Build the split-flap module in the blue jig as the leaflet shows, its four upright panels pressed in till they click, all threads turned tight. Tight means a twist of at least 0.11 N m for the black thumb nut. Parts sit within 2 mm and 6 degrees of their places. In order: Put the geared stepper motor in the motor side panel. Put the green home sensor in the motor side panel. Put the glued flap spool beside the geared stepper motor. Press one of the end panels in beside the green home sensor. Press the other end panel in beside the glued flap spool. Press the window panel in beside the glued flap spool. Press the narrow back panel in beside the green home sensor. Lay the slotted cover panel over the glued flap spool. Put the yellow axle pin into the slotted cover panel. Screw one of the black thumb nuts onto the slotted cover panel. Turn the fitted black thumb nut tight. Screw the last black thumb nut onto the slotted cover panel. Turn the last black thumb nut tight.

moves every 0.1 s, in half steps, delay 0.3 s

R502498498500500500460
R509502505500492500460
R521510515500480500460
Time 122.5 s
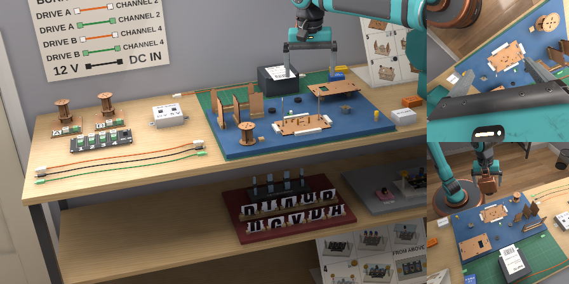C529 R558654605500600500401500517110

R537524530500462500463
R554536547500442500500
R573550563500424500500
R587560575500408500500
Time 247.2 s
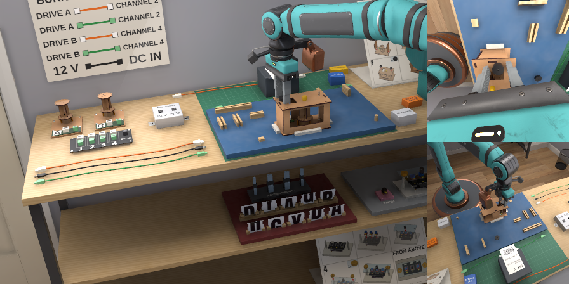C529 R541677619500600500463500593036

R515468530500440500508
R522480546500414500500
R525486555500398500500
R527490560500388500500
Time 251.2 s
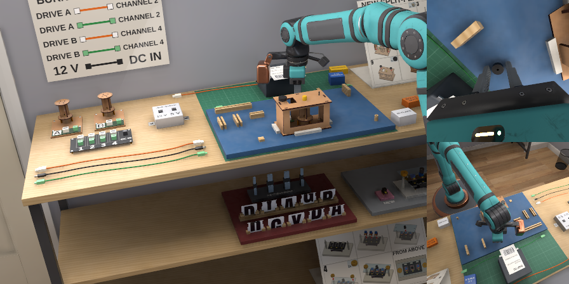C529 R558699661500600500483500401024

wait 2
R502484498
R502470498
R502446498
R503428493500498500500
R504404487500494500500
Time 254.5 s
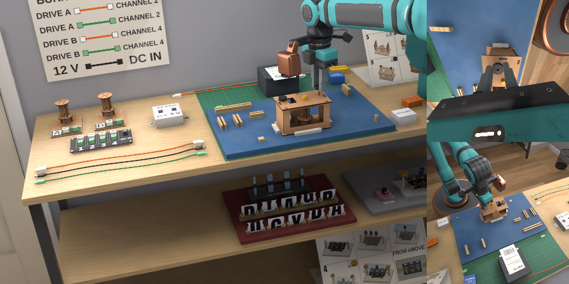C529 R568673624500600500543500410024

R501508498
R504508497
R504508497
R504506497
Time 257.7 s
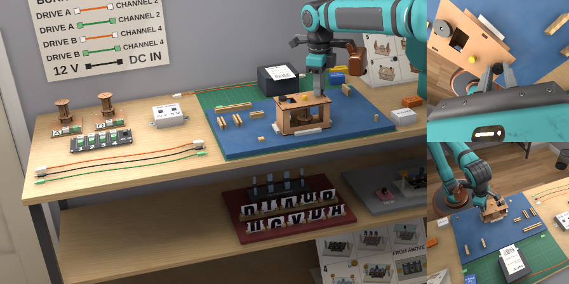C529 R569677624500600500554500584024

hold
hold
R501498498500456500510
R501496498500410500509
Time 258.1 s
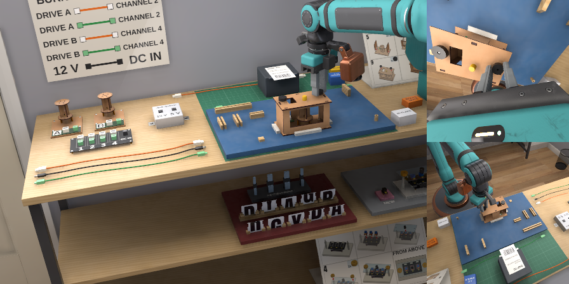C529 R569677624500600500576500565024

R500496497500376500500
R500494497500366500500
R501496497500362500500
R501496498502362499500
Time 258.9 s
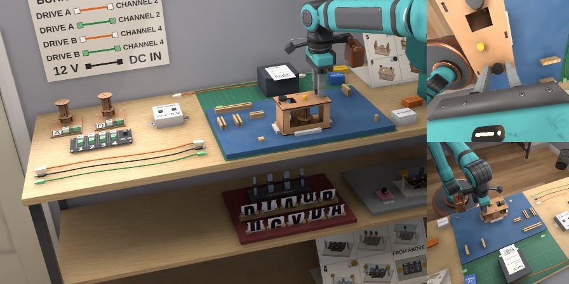C529 R568677624500600500477500597033

R501496499501362501500
R502496499501362502500
R502498499501362502500
R501498498502362500500
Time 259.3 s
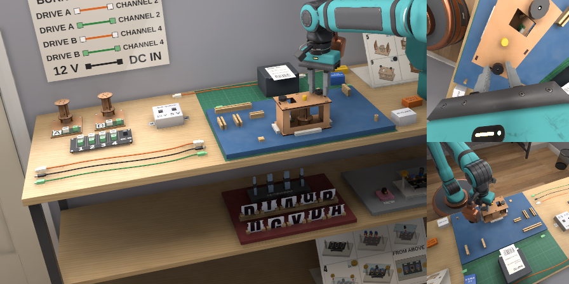C529 R568677624500600500414500551033

R502498498502362500500
R503496496502362500500
R503496499500360500500
R501498498500360500500
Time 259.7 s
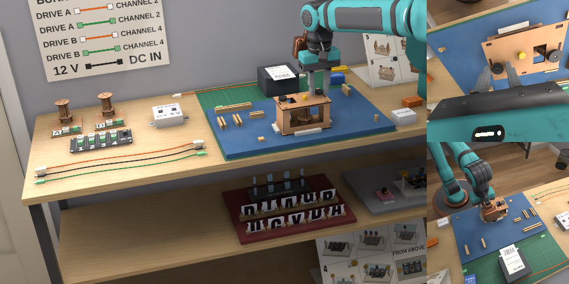C529 R568677624500600500404500474033

R501498499500362500500
R501498497500362500500
R501496497500362500500
R502496498500362500500
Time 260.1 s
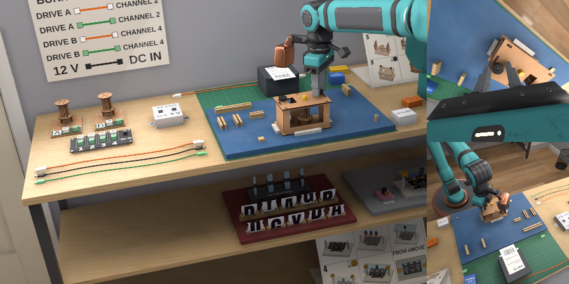C529 R568677624500600500453501412033

R502496498500362500500
R502498498500362500500
R503498499500360500500
R501498498500360500500
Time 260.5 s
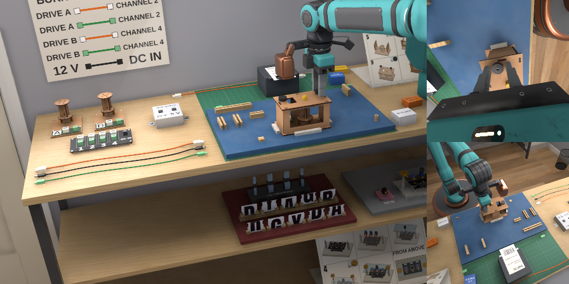C529 R568677624500600501530501405033

R501498499499362499500
R501496497499362498500
R501496497499382498500
R502496498500424500500
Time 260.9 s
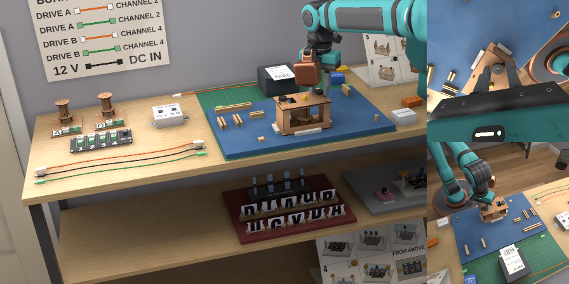C529 R569677624499600500590501456033

R502498498500464500467
hold
hold
hold
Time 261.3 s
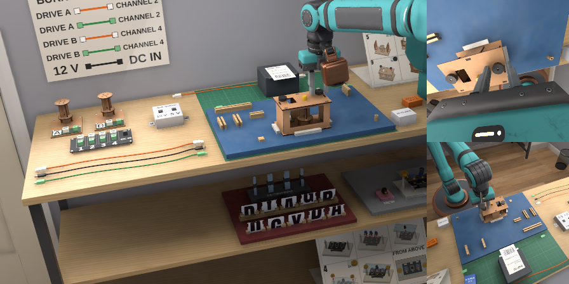C529 R569677624500600500599500516032

R500498498500522500500
R500500498500564500500
R500502498500604500500
R502502498500628500500
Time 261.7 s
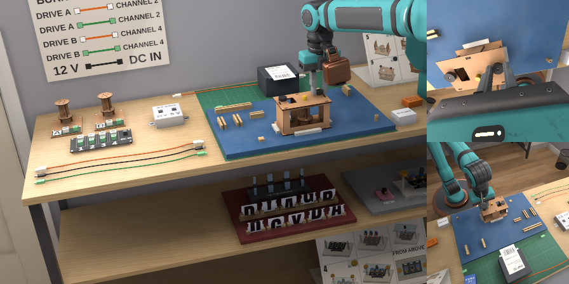C529 R569677624500600500598500518023

R502502498500638500500
R501502498500640500500
R501502497500640500500
R500502497500640500500
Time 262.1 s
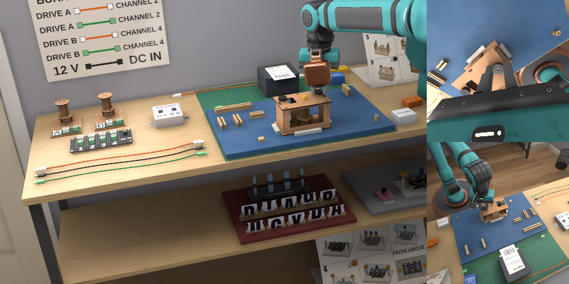C529 R569677624500600500592500462023

R501502498500640500500
R501502498500642500500
R501502498499642502500
R502502498500642502500
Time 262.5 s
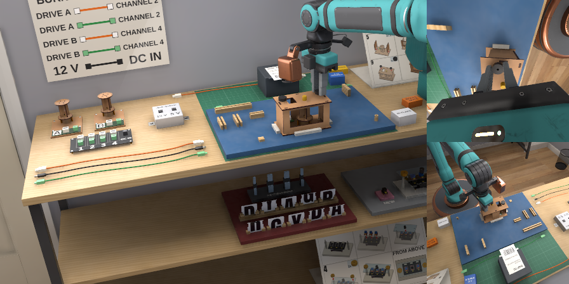C529 R569677624500600500536500407023

R502502498500640502500
R501502497500640500500
R501502497500640500500
R500502497500642500500
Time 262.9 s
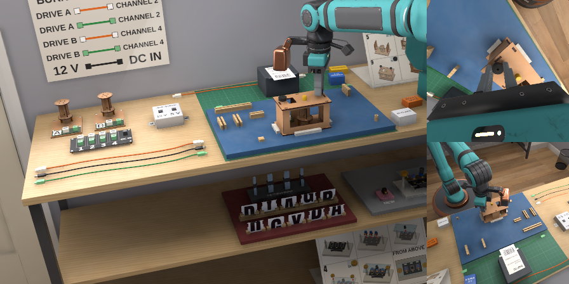C529 R568677624500600500456500410023

R502502497500642500500
R502502496500642500500
R500502498500640500500
R502502498500640500500
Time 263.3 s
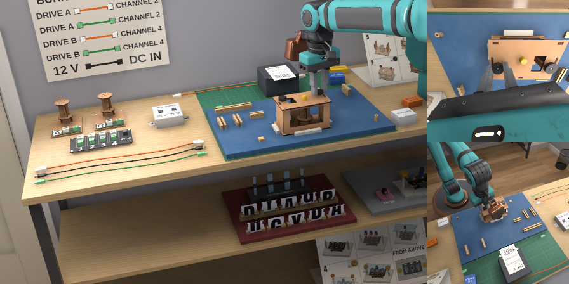C529 R568677624500600500405500470023

R502502498500640500500
R501502497500642500500
R501502497500642500500
R501502499500642500500
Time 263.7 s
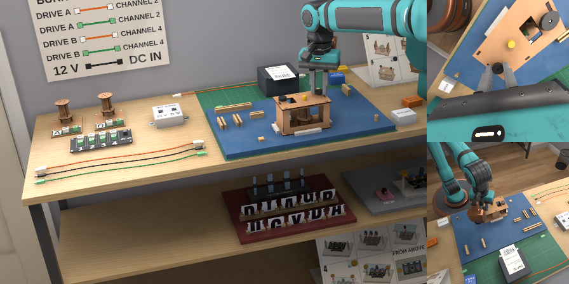C529 R569677624500600500412500548023

R502502497500640500500
R501502498500640500500
R500502498498640502500
R502502498498638502500
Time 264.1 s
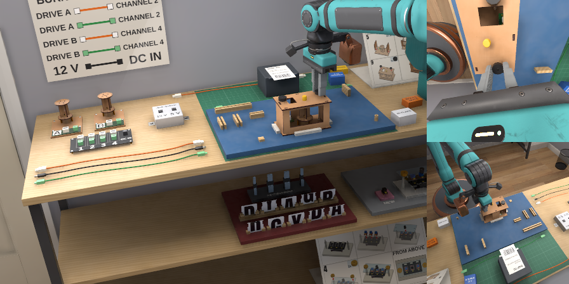C529 R569677624500600501476499597023

R501502498498630501500
R501502497498592501500
hold
R501502499500518500500
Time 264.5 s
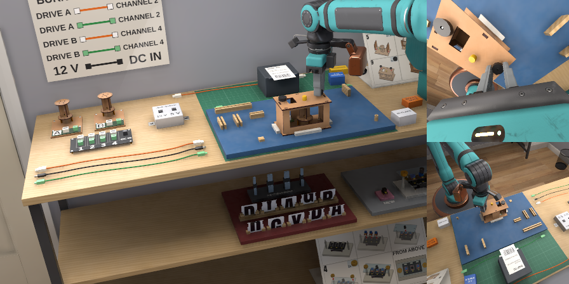C529 R569677624500600500553500585023

hold
hold
hold
R501500498500456500510
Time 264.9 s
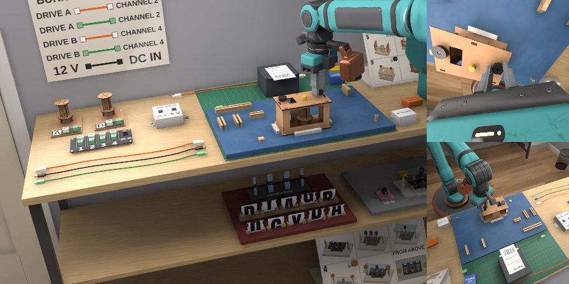C529 R569677624500600500576500565023

R501498498500410500500
R501498499500376500500
R500498497500364500500
R501498497500360500500
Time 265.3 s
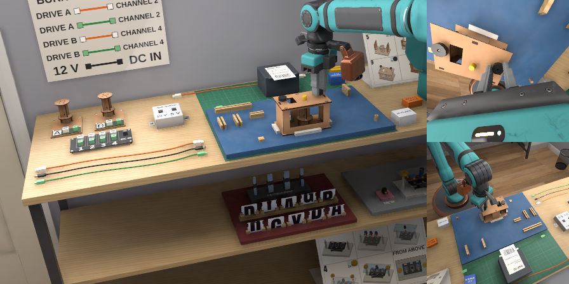C529 R569677624500600500568500573023

R501498498501360502500
R502496496502360502500
R502496496502362500500
R503496497502362501500
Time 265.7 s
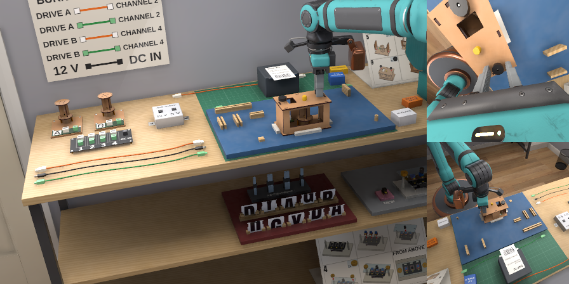C529 R568677624500600500497500600033

R501496498500362500500
R501498499500362500500
R502498499501362502500
R503498496503362501500
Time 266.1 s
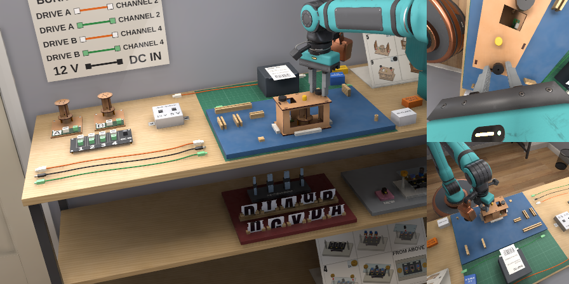C529 R568677624500600500426500567033

R503496497502360501500
R502496498502360500500
R500496498500362500500
R501498498500362500500
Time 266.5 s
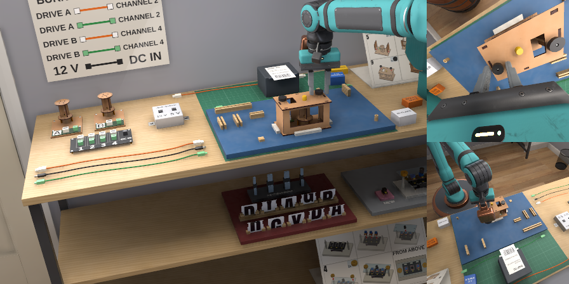C529 R569677624500600500400500494033

R501498498500362500500
R501498499500362500500
R502496499500362500500
R501496497500362500500
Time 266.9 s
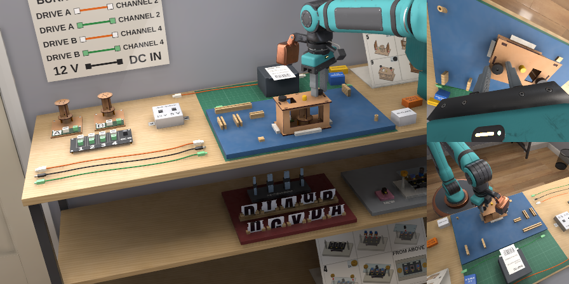C529 R568677624500600500436500423033

R502496498500362500500
R502498498500360500500
R502498498500360500500
R503498499500362500500
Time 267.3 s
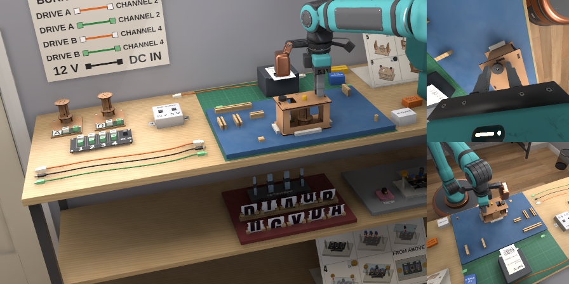C529 R568677624500600500510500401033

R501498498500362500500
R501496499500362500500
R501496497499362498500
R501496497499382498500
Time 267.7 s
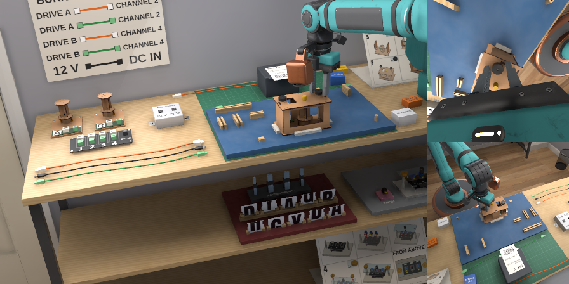C529 R569677624500600501579501439033

R502498498500424500500
R502498498500464500467
hold
hold
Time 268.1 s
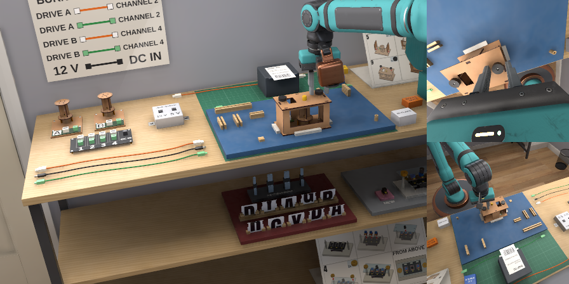C529 R568677624500600500600500509033

hold
R500498498500520500500
R500500498500564500500
R500500498500604500500
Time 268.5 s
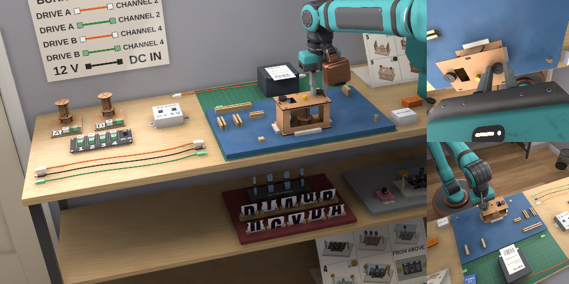C529 R569677624500600500598500518024

R502502498500628500500
R502502498500638500500
R501502498500640500500
R503502496500640500500
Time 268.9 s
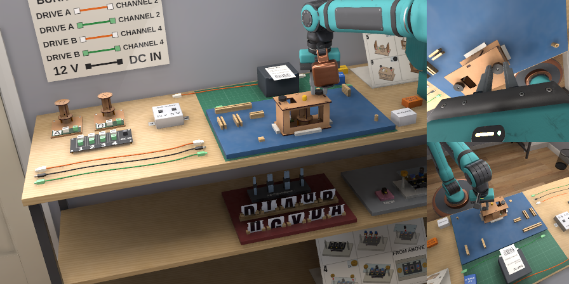C529 R568677624500600500598500481024

R502502496500640500500
R502502497500642500500
R502502496500642500500
R503502497500642500500
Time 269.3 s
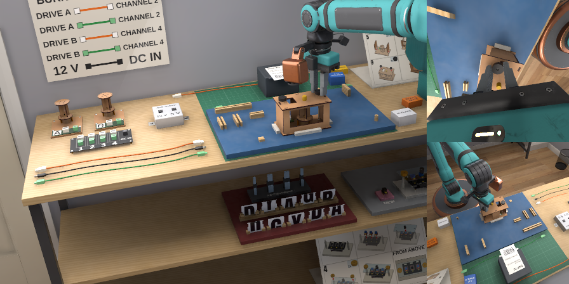C529 R568677624500600500554500416024

R502502498500640500500
R502502498500640500500
R501502497500640500500
R501502497500642500500
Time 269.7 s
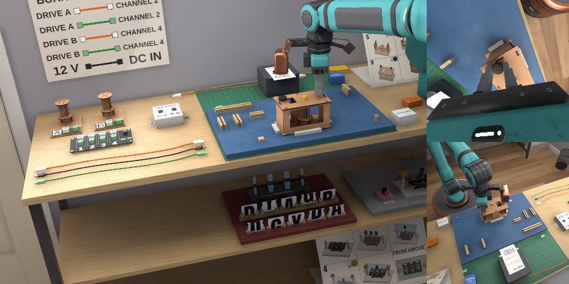C529 R568677624500600500476500403024

R502502496499642501500
R502502497499642502500
R502502496499642502500
R501502496500640500500
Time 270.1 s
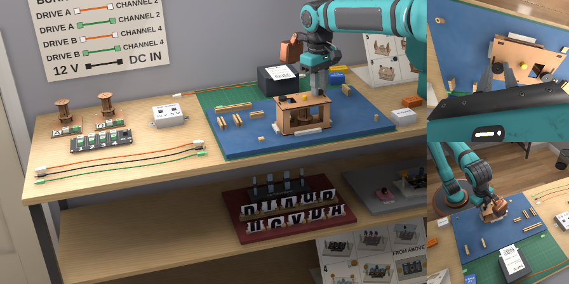C529 R569677624500600500413500451024

R502500498500640500500
R502500498500640500500
R501502497500642500500
R501502497500642500500
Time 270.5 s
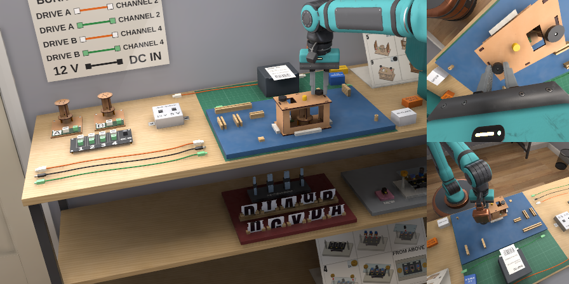C529 R569677624500600500405500530024

R500500497500642500500
R501500498500640500500
R501500498500640500500
R500502498500640500500
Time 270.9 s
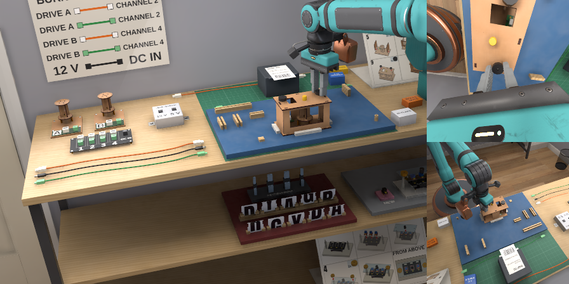C529 R569677624500600500456500590024

R502500498500638500500
R501500498500628500500
R501500497500592500500
hold
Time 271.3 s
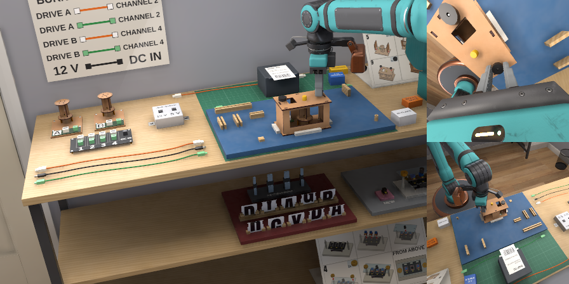C529 R569677624500600500535500594024

hold
hold
hold
hold
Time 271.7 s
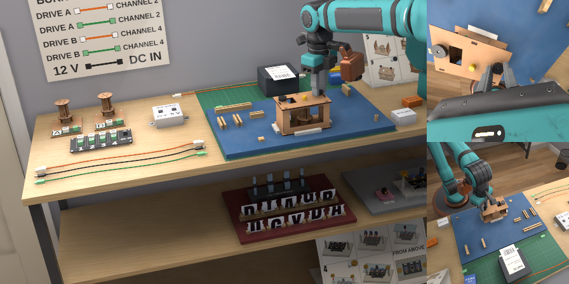C529 R569677624500600500575500566024

R501500498500456500510
R501498498500410500509
R501496499500376500500
R502494499500364500500
R501496497500362500500
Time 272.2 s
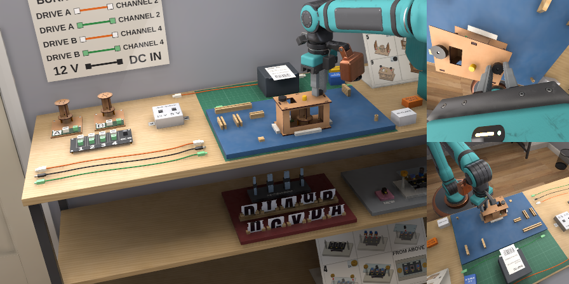C529 R569677624500600500573500569030

R501498498500362500500
R502498496502362500500
R503498496502362500500
R501496496502362501500
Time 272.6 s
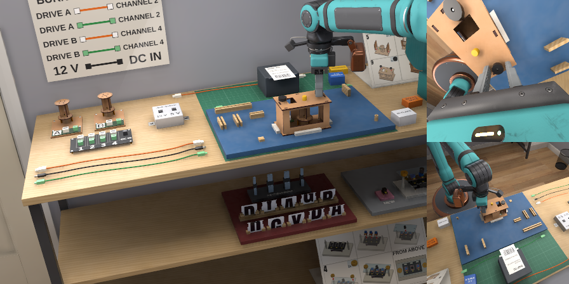C529 R568677624500600500507500600033

R501496498500362500500
R501496499500362500500
R502498499500360500500
R504498498501360502500
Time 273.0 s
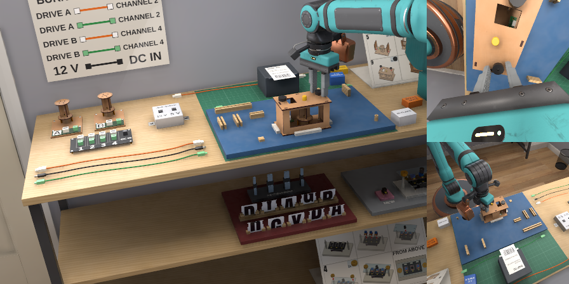C529 R568677624500600500433500574033

R501498498500362502500
R502496498500362502500
R500496498500362500500
R503496499500362500500
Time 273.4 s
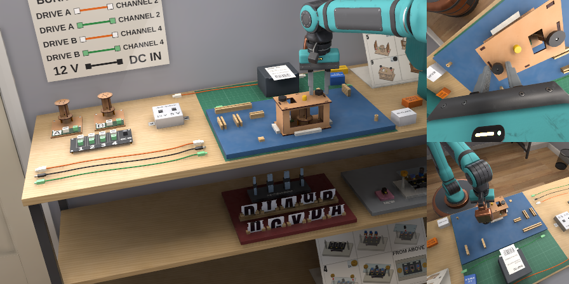C529 R568677624500600500400501503033

R501498498500362500500
R503498497501362501500
R502498496501360502500
R501496497500360500500
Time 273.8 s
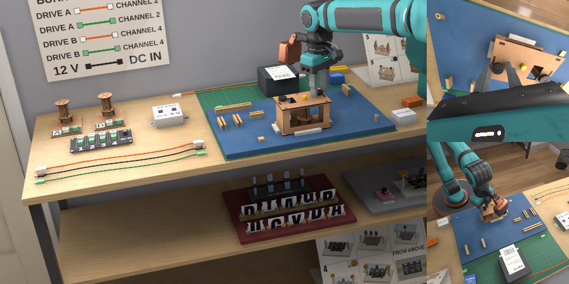C529 R568677624500600500428500430033

R502496498500362500500
R500498500500362500500
R502498498500362500500
R503498499500362500500
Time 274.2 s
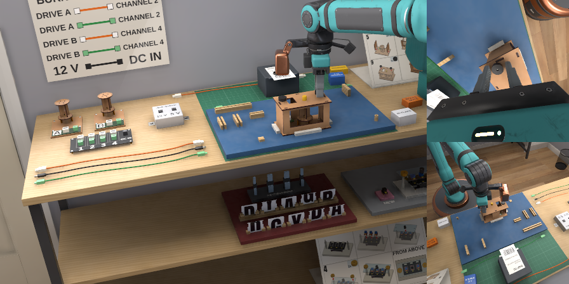C529 R569677624500600501501501400033

R501496498500362500500
R501496499500362500500
R501496497502360499500
R501498497501382497500
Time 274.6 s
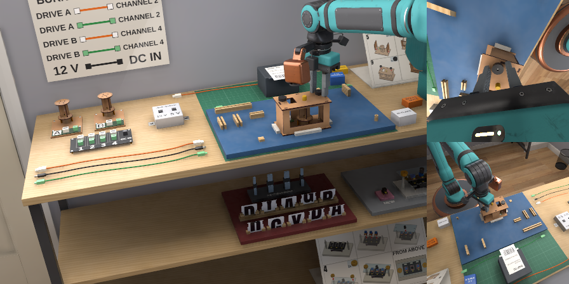C529 R569677624500600500573501431033

R502498498500424498500
R502498498500464500467
hold
R501496496500498500500
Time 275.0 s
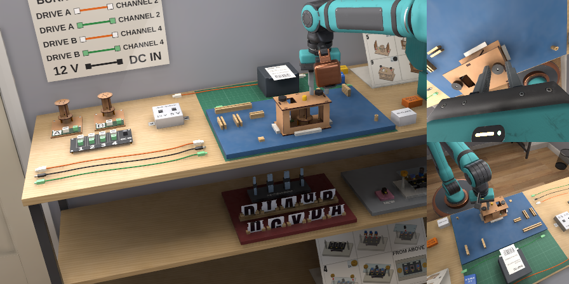C529 R569677624500600500600500503033

hold
R500498498500522500500
R502500498500564500500
R502500498500604500500
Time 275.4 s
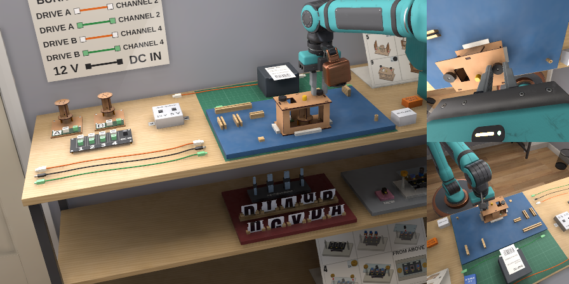C529 R569677624500600500598500519022

R502500498500628500500
R502500498500636500500
R501500498500640500500
R501500497500640500500
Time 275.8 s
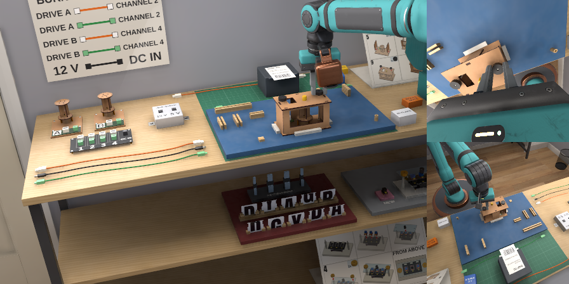C529 R568677624500600500599500490022

R500500497498640501500
R501500498499640502500
R501500498499640502500
R502500499499640502500
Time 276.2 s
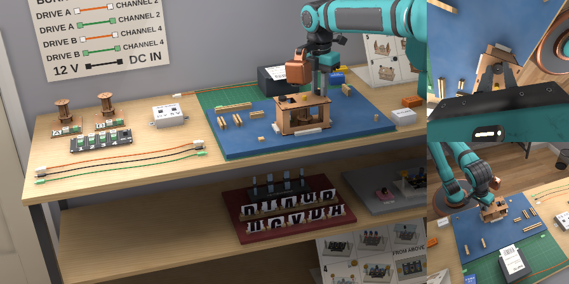C529 R569677624500600500562500422022

R502500498500640500500
R502500498500640500500
R501500497500640500500
R501500497501640502500
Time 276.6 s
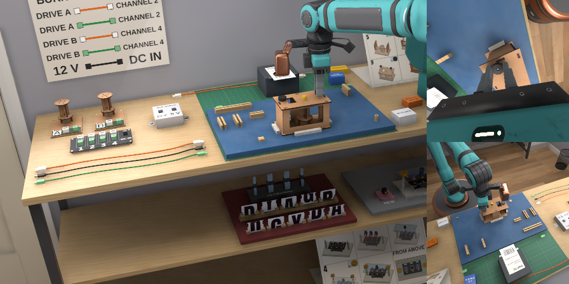C529 R568677624500600500486500401022

R501500499501642501500
R501500498500642500500
R501500498500640500500
R502500498500640500500
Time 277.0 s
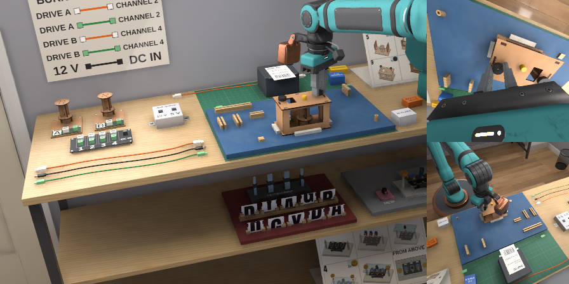C529 R568677624500600500418500442022

R502500498500640500500
R502500498500640500500
R501500497500640500500
R502500499500640500500
